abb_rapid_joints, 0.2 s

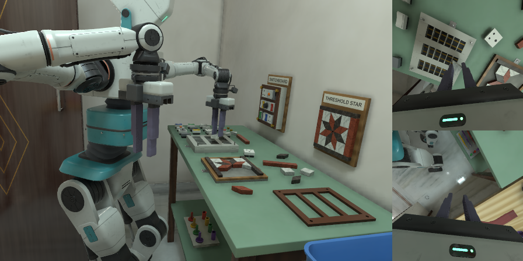R joints 128 82 -109 133 -73 101 -25, 300 -330 180, 0 0 -100, 97 -25 0, 33. L joints 104 67 -105 128 92 -85 -57, 353 273 87, 0 1 -100, 89 -45 -1, 26. Torso joints 340. Base. Camera 593 -890 392, -27 93 -25, 95 30 6
T_ROB_R: MoveAbsJ [128.2,82.4,-108.5,132.7,-73.3,101.0,-24.6], vmax, fine, tool0;
T_ROB_R: g_MoveTo 33.2;
T_ROB_L: MoveAbsJ [103.5,67.1,-105.2,127.6,92.4,-85.2,-57.3], vmax, fine, tool0;
T_ROB_L: g_MoveTo 25.6;
Set_torso [340.5];
Set_base [0.0,0.0,0.0];

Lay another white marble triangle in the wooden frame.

T_ROB_R: MoveAbsJ [128.2,82.5,-108.5,132.6,-73.3,101.0,-24.7], vmax, fine, tool0;
T_ROB_L: MoveAbsJ [102.9,55.0,-104.9,121.7,93.9,-82.3,-63.0], vmax, fine, tool0;
T_ROB_L: g_MoveTo 0.2;
Set_base [0.0,-0.1,0.0];
